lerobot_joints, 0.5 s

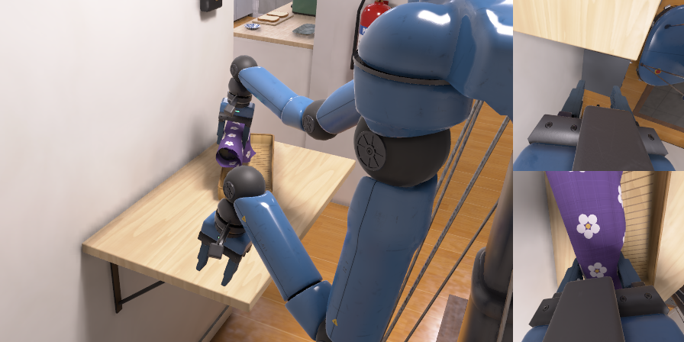R joints 31 43 60 6 -98 43, 617 -516 113, 14 4 -99, -95 -28 -14, 61. L joints -33 0 123 -8 -108 -66, 416 33 102, 28 -3 -96, -96 8 -28, 50. Torso joints 725. Base. Camera 28 864 828, 30 -83 -48, -93 -36 3
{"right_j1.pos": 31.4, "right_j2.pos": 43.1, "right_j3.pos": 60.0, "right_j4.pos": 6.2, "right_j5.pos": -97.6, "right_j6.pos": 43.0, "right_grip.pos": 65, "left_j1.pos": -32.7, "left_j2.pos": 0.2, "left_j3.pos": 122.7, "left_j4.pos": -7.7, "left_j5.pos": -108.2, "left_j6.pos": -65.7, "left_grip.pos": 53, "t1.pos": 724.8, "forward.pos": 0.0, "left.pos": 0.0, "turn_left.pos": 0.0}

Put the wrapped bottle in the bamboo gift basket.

{"right_j1.pos": 31.8, "right_j2.pos": 43.5, "right_j3.pos": 59.4, "right_j4.pos": 6.3, "right_j5.pos": -97.8, "right_j6.pos": 41.0, "right_grip.pos": 55, "left_j1.pos": -32.7, "left_j2.pos": 0.1, "left_j3.pos": 122.8, "left_j4.pos": -7.7, "left_j5.pos": -108.2, "left_j6.pos": -65.7, "left_grip.pos": 53, "t1.pos": 725.0, "forward.pos": 0.1, "left.pos": 0.1, "turn_left.pos": 0.0}
